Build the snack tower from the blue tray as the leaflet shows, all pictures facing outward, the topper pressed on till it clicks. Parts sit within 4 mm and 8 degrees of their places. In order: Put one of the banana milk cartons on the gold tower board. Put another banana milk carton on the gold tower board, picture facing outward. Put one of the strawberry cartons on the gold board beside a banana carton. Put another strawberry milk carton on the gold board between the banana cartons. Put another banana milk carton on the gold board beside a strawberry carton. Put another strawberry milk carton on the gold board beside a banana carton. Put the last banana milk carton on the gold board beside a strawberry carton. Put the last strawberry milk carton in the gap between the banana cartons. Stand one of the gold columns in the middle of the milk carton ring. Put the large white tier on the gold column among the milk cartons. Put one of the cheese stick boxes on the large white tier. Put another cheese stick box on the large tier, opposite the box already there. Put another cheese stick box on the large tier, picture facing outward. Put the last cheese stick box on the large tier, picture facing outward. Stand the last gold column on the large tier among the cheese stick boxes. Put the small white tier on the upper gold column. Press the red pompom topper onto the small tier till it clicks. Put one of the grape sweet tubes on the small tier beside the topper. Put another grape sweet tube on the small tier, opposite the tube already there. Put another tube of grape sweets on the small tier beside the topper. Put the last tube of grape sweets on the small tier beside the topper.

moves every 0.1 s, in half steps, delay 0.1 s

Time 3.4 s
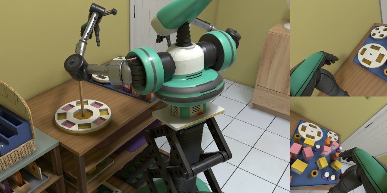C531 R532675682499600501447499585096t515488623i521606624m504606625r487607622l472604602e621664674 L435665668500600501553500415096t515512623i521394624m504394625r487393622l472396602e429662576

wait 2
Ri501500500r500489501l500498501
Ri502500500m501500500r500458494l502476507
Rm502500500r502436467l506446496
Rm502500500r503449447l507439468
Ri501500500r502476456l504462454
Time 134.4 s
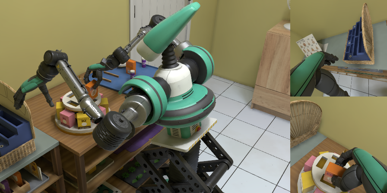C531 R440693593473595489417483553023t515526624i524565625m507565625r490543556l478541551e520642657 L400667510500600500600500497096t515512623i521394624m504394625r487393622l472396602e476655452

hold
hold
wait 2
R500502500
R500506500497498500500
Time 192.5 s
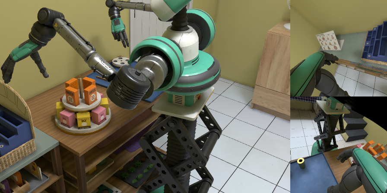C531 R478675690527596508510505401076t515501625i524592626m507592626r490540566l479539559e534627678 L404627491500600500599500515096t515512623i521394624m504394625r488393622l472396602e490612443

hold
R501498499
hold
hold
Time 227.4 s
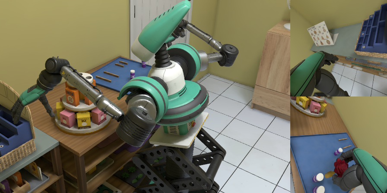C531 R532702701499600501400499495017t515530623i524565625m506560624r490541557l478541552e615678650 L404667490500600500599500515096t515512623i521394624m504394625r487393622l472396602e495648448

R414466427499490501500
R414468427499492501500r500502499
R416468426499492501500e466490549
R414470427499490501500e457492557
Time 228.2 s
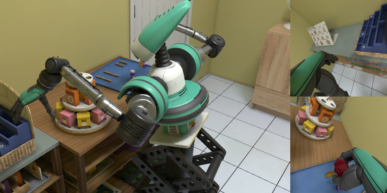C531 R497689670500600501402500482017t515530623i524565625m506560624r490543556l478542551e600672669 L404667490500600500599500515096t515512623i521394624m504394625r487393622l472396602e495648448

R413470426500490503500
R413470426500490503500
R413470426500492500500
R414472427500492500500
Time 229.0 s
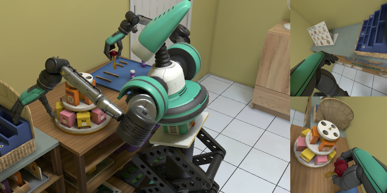C531 R462677639500600500405500469017t515530623i524565625m506560624r490543556l478542551e554664688 L404667491500600500599500515096t515512623i521394624m504394625r487393622l472396602e495648448

R414466427500492500500
R414466427500490500500
R416466428500490503500
R416468428500492503500t503508499e402468452
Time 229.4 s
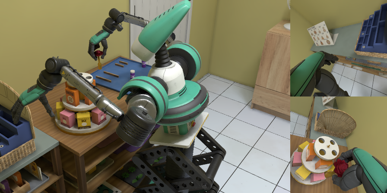C531 R444670624500600500407500463017t515530623i524565625m506560624r490543556l478542551e528657684 L404667490500600500599500515096t515512623i521394624m504394625r487393622l472396602e495648448

R416470428500492503500e409468445
R423478433500492503500e424470446
R432484443500492503500e438478449
R450504462e454496463
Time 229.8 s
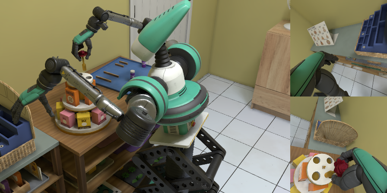C531 R428664609500600500409500458018t516530624i524565625m506560624r490543556l478542551e510651673 L404667490500600500599500515096t515512623i521394624m504394625r487393622l472396602e495648448

R468512478500496503500
R486516491
hold
hold
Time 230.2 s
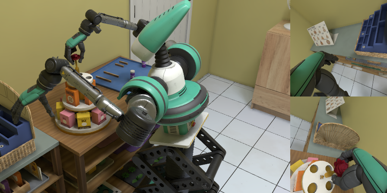C531 R422666604499600500411499455018t516530624i524565625m506560624r490543556l478542551e503651668 L404667490500600500599500515096t515512623i521394624m504394625r487393622l472396602e495648448

hold
R513500499500500506500
R523502495500500508500
R518506496t501508498
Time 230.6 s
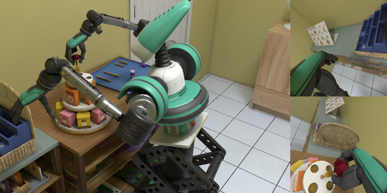C531 R424667604496600500411497455018t516530624i524565625m506560624r490543556l478542551e504651668 L404667490500600500599500515096t515512623i521394624m504394625r487393622l472396602e495648448

R509512497
R500512500
hold
R501504501
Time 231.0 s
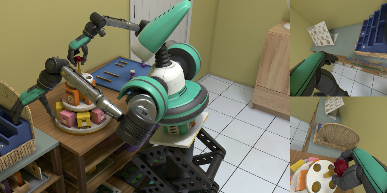C531 R425669604495600500411496455017t516530624i524565625m506560624r490543556l478542551e505652670 L404667490500600500599500515096t515512623i521394624m504394625r487393622l472396602e495648448

R501504501
R501508501
R500508500
hold
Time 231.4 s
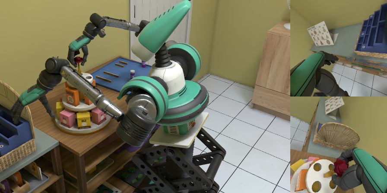C531 R425670604495600500411496455017t516530623i524565625m506560624r490543556l478542551e506653671 L404667490500600500599500515096t515512623i521394624m504394625r487393622l472396602e495648448

R501502499
hold
hold
R500506500t501508498i498492498m500499499
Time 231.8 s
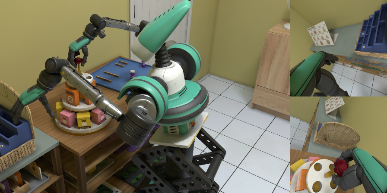C531 R425671604495600500411496455017t516530623i524565625m506560624r490543556l478542551e506653671 L404667490500600500599500515096t515512623i521394624m504394625r487393622l472396602e495648448

R500512500t501509498
R501518501
R501518501t501514496i499490498m500497499r500500501
R500518500t503525490i498484495m499492496l500499501
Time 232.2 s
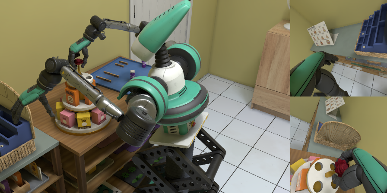C531 R425673604495600500411496455013t516533623i523563624m506559623r490543556l478542551e506654671 L404667490500600500599500515096t515512623i521394624m504394625r487393622l472396602e495648448

R500516500t502525489i498485495m499490496l500499500
R500518500t501523490i497483494m500491496
R500522500t500520492m500494498
R501524499m500497499r500499500
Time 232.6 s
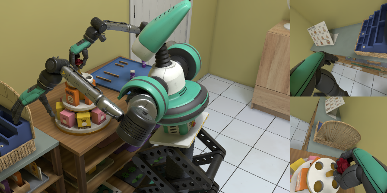C531 R425674604494600500411495455000t518540620i523559623m506551620r490544556l478541551e506656672 L404667490500600500599500515096t515512623i521394624m504394625r487393622l472396602e495648448

R501528499
R500530500t502524489i498487496m500496499l501501500
R500534500
R500534500500500494500
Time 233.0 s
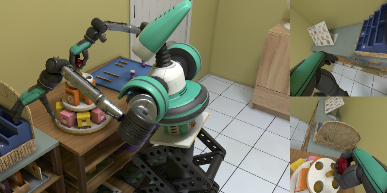C531 R425675604492600500411493455000t518540620i523559623m506550620r490544555l478542551e506656672 L405667490500600500599500515096t515512623i521394624m504394625r487393622l472396602e495648448

hold
hold
R500520500e500498500
R500508500
R500500500
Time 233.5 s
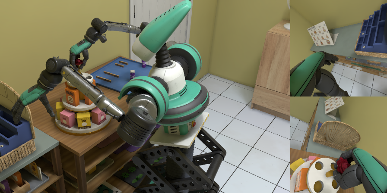C531 R425675604493600501411494455000t519541620i523560623m506550620r490544555l478542551e506656672 L405667490500600500599500515096t515512623i521394624m504394625r487393622l472396602e495648448

R500494500
R500492500
Rt500520491i498488496m500498498
Rt500523489i498486496m500497498
hold
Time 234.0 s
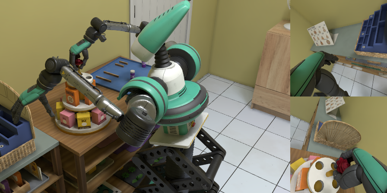C531 R425674604494600501411495455000t519540620i524560623m506551620r490543556l478542551e506655672 L404667490500600500599500515096t515512623i521394624m504394625r487393622l472396602e495648448

Rt500518492i498490497
Rt500506498i499496499m500499500
Rt500499500i499500500m500501500
Rt500499500i500501500
Rt500500499i500501500m500502500
Rt500500499i500502499m500503500
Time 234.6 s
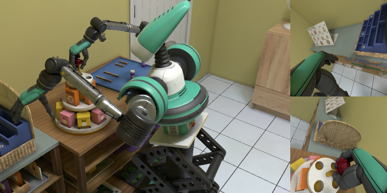C531 R425674604494600501411495455005t519536621i524562624m506552620r490543556l478542551e506655672 L404667490500600500599500515096t515512623i521394624m504394625r487393622l472396602e495648448

Rt499495500i500506500m500510501r500500502l500499501
Rt497484503i500515502m500522504r500497503l500500503
Rt495474503i501524502m500528504r500498506l500499504
Rt496474502i499519501m500522503r500499503l501497504
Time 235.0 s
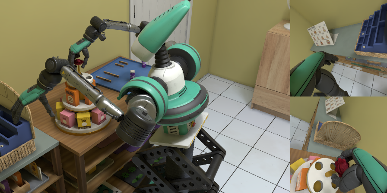C531 R425673604494600501411495455029t518527623i525573625m506567623r490541558l478542553e506654672 L404667490500600500599500515096t515512623i521394624m504394625r487393622l472396602e495648448

Rt498487501i499508500r500500502l501498505
Ri499499500m500504501r500500502
R501496499l500500503
R501472499t500501500r500500502
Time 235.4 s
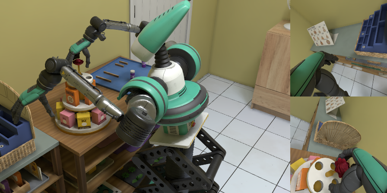C531 R425673604495600501411496455061t515508624i524585625m506584625r490541562l479539558e506654672 L404667490500600500599500515096t515512623i521394624m504394625r487393622l472396602e494648448

R500444500r500500502
R501418501r500500502
R508408506t500503500i500497500m500497500r500499503e499458482
R533422526t500505500i500495500m500495500e524468505
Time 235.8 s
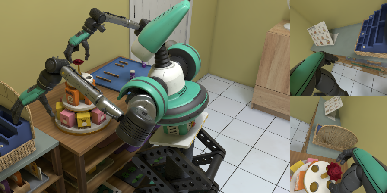C531 R426661604495600500411496455060t515509624i524584625m506584625r490541565l478539559e505651669 L404667490500600500599500515096t515512623i521394624m504394625r487393622l472396602e495648448

R559448551500502500500t500505500i500495500m500495500r500500501e547486530
R577486570t500505500i500495500m500495500e568512551
R583512573500504500500t500504500i500495500m500495500e582524557
R582536571500506500500t500504500
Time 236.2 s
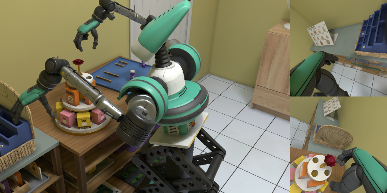C531 R438653615494600501410495456048t515515624i524578625m506578625r490540566l478539559e513647674 L404667490500600500599500515096t515512623i521394624m504394625r487393622l472396602e495648448

R580550567500506497500t500508499i499496500m500496499r500500499
R579552566500506497500t500501500i500499500m500499500r499500500
R577554567500508497500t500505500i500497500m500497500
R579552569500510497500t500498500i500501500m500501500r500500501
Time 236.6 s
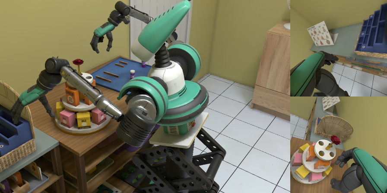C531 R454662629494600501408495461039t515520624i524574625m506574625r490540566l478539559e532656685 L404667490500600501599500515096t515512623i521394624m504394625r487393622l472396602e495648448

R582550569500510497500
R582548569500512497500t500497500i500502500
R582548569500512497500
R580546570500512497500
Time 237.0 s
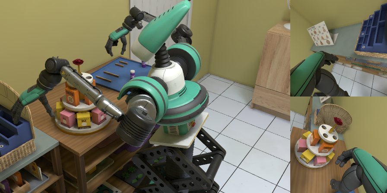C531 R470673643495600501405496468041t515519624i524575625m506575625r490540566l478539559e557664688 L404667490500600501599500515096t515512623i521394624m504394625r487393622l472396602e495648448

R579546569500514497500
R579544569500516497500
R580546570500516497500e618516438
R580546570500516497500e608520431
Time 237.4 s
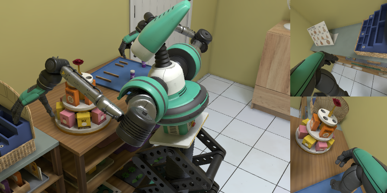C531 R484681656496600501403496477042t515518624i524575625m506575625r490540566l478539559e584668681 L404667490500600500599500515096t515512623i521394624m504394625r487393622l472396602e495648448

R580546567499516499500
R579546569500518497500
R579548569500520497500
R577550567501520499500
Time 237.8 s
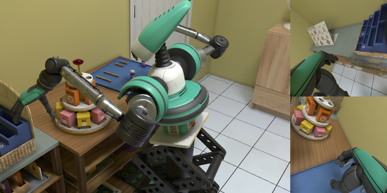C531 R503692672497600501401497490042t515518624i524575625m506575625r490540566l478539559e604672665 L404667490500600500599500515096t515512623i521394624m504394625r487393622l472396602e495648448

R577552567501520499500e546514429
R577552567500520497500e537516437
R576556566499522499500
R573560563499522499500
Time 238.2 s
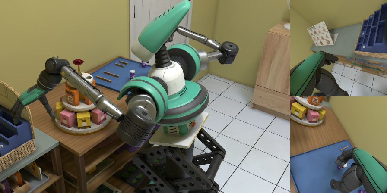C531 R518703686498600501400498505042t515518624i524575625m506575625r490540566l478539559e615674650 L404667490500600500599500515096t515512623i521394624m504394625r487393622l472396602e495648448

R571564560500522497500
R564564555500520497500
R553566547501516499500e508510476
R533564529501510499500e506514483
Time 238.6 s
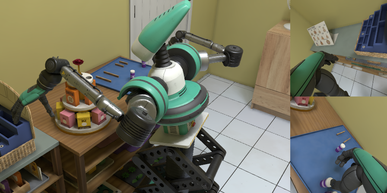C531 R532717698499600500402499520042t515518624i524575625m506575625r490540566l478539559e619675641 L404667490500600500599500515096t515512623i521394624m504394625r487393622l472396602e495648448

R515556513
R504532502
hold
R500500500
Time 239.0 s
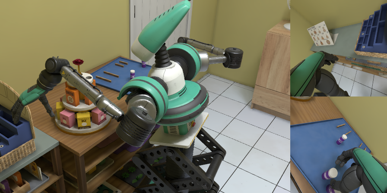C531 R535726701499600501403499522042t515518624i524575625m506575625r490540566l478539559e619677639 L404667490500600500599500515096t515512623i521394624m504394625r487393622l472396602e495648448

hold
R500502500
R500516500
R499530499
R500536500
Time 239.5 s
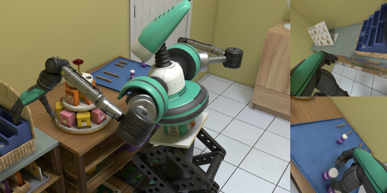C531 R535727701499600501403499523042t515518624i524575625m506575625r490540566l478539559e619677639 L404667490500600500599500515096t515512623i521394624m504394625r487393622l472396602e495648448

R500532500
R500518500
hold
hold
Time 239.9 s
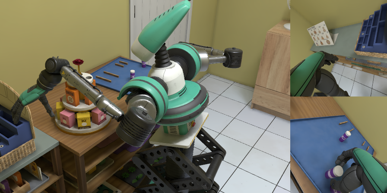C531 R535734701499600501403499522042t515518624i524575625m506575625r490540566l478539559e619677640 L404667490500600500599500515096t515512623i521394624m504394625r487393622l472396602e495648448

Rt500503500i500497500m500498500
R500500500t500508500i500492500m500492500
Rt500512500i500488500m500489500
Rt500511500i500489500m500489500
Rt500505500i500495500m500495500
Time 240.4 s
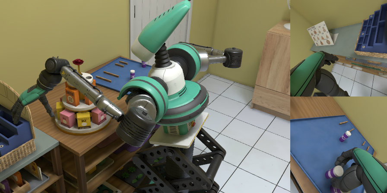C531 R535734701499600501403499522028t515525624i524568625m506568625r490540566l478539559e619677640 L404667490500600500599500515096t515512623i521394624m504394625r487393622l472396602e495648448

Rt500502499m500499499
Rt501512497i499494498m500495498r500500497l501500499
Rt502522493i498489496m500491496l501500497
R500496500t503524492i498488496m500489496r500500497
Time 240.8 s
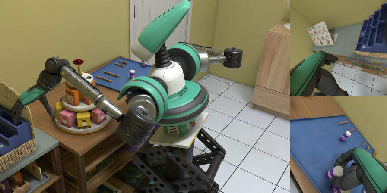C531 R535734701499600501403499522023t515527624i524565626m506565625r490540566l478539559e619677640 L404667490500600500599500515096t515512623i521394624m504394625r487393622l472396602e495648448

R500480500t503525491i498487496m500488495r500500497l501500497
R499460499i498486496r500500497
R486442488r500500497l500500498
R469434479499498501500r500500497l500500498e497496508
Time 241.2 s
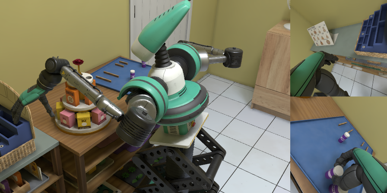C531 R535731701499600501403499522020t515529624i524564625m507564625r490540562l479539556e619676640 L404667490500600500599500515096t515512623i521394624m504394625r487393622l472396602e495648448

R449434463496494501500e492496521
R432440452496492501500r500501497l500501498e488494534
R424446446497492500500e485490542
R419448444497492500500e477488552
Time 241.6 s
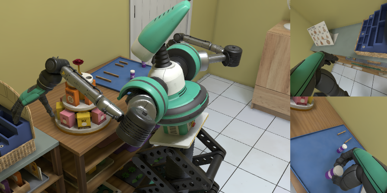C531 R526717694499600499402499519019t515529624i524564626m507564625r490540559l479540553e618675643 L404667490500600500599500515096t515512623i521394624m504394625r487393622l472396602e495648448

R419454441494492500500r499501499l500501499e469488560
R418456443493490501500e464492564
R418458443496490501500e457492568
R418460440496490501500r500501499l500501499e446494574
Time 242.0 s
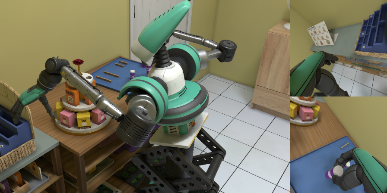C531 R509707682499600496401500513019t515529624i524564626m507564625r490541557l478541552e612673655 L404667490500600500599500515096t515512623i521394624m504394625r487393622l472396602e495648448

R418460440496492501500
R417460441496492501500
R415462443496492501500
R417464441496490501500
